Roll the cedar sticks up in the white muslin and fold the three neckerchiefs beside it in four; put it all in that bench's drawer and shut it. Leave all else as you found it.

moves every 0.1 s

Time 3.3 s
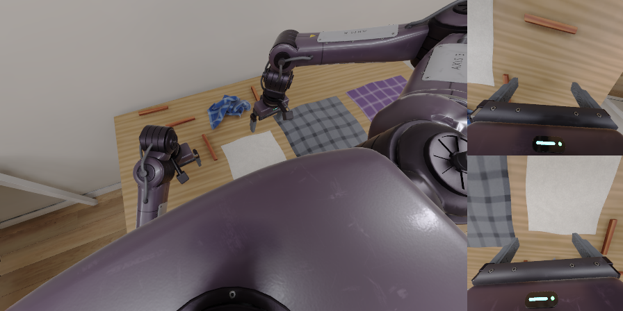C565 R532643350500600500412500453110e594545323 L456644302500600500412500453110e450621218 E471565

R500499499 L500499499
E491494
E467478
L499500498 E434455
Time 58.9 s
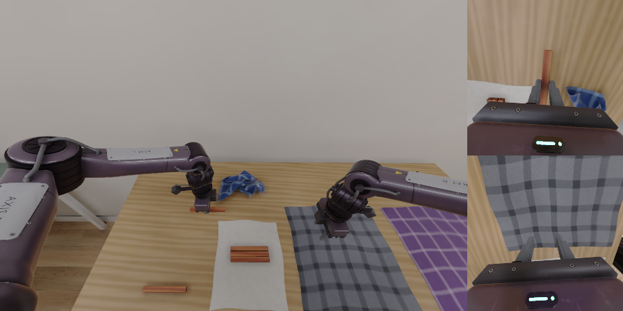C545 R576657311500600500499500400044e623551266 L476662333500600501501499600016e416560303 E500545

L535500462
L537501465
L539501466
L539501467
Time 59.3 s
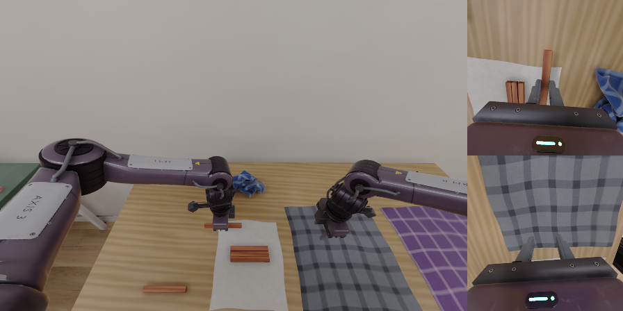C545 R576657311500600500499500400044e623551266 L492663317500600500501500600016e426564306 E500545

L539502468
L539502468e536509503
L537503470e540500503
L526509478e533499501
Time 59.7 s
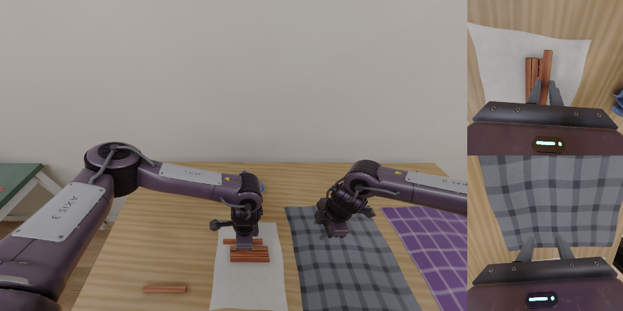C545 R576657311500600500499500400044e623551266 L510664303500600500501500600016e442567307 E500545

L514515487e520504499
L505516494e509507498
L500514498500500499511
hold
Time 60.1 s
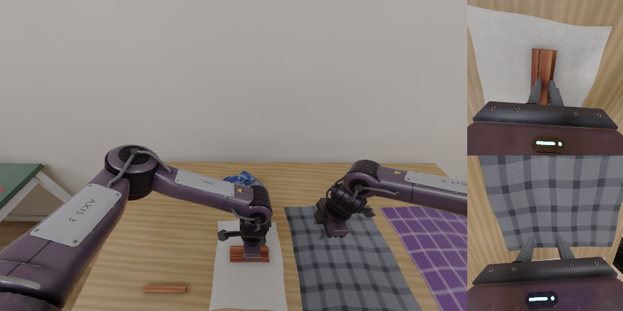C545 R576657311500600500499500400044e622551266 L513670300500600500501500600016e447570307 E500545

L499501499
hold
hold
hold
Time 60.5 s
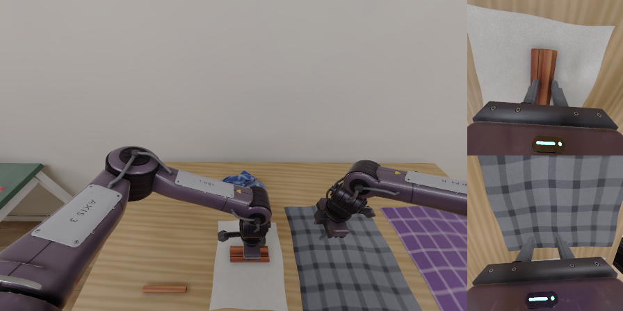C545 R576657311500600500499500400044e622552266 L514672300500600500501500600027e447570306 E500545

hold
hold
hold
hold
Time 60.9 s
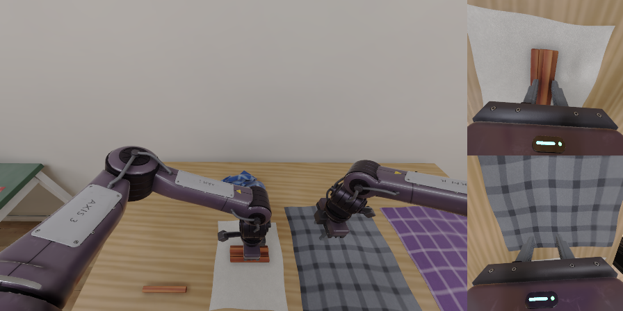C545 R576657311500600500499500400044e622552266 L514672300500600500501500600027e447570306 E500545

hold
hold
L499500499
hold
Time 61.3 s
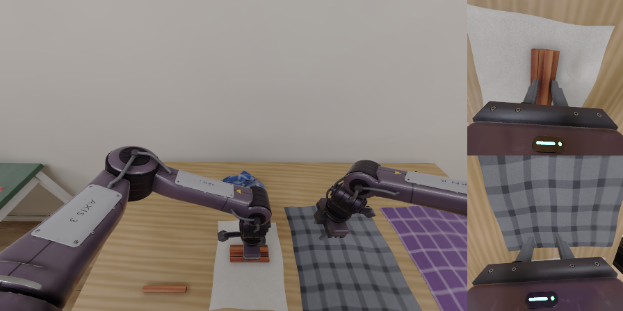C545 R576657311500600500499500400044e622552266 L514672300500600500501500600027e447570306 E500545

L499500501
hold
hold
hold
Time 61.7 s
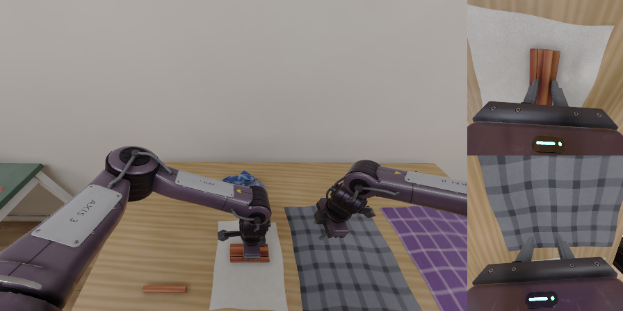C545 R576657311500600500499500400044e622552266 L514672300500600500501500600027e447570306 E500545

hold
hold
L500493499
L497487498
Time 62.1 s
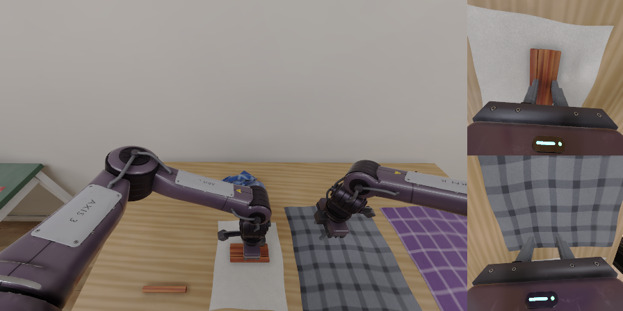C545 R576657311500600500499500400044e622552266 L514671300500600500501500600027e447569307 E500545

L486483494
L474483490500500500503
L463490485
L456498482500500500504e462493498
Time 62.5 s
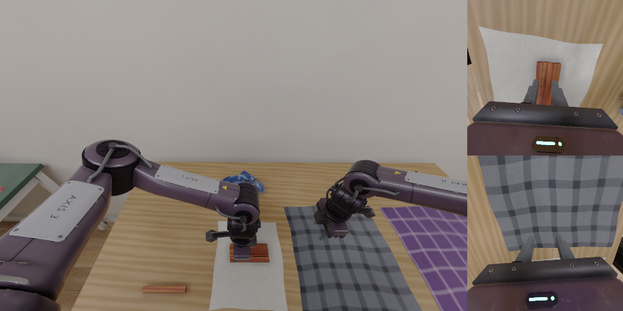C545 R576657311500600500499500400044e622552266 L506665297500600500501500600027e436566307 E500545

L453501481
L453501482500500500504
L453501481
L453501481
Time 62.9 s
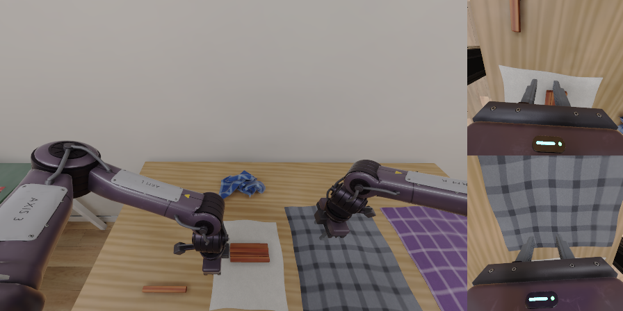C545 R576657311500600500499500400044e623551266 L483665289500600501501499600032e418564303 E500545

L453501481
L453501481499500500504e457492476
L453501481e458491471
L454501481e453497461
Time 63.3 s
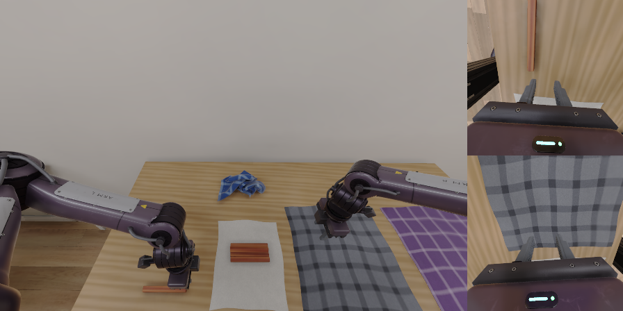C545 R577657311500600500499500400044e623551266 L462665281500600500501500600036e397561293 E500545

L457501482e452506450
L461501484e457507446
L470501488e472504456
L482501492e484500473
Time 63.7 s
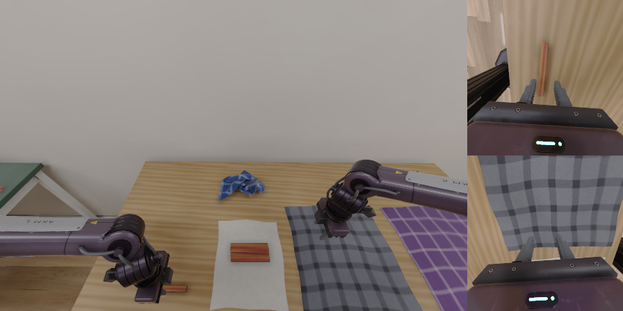C545 R577656311500600500499500400044e624551266 L446666275501600500501500600036e379563271 E500545

L492500497
L498500499
hold
hold
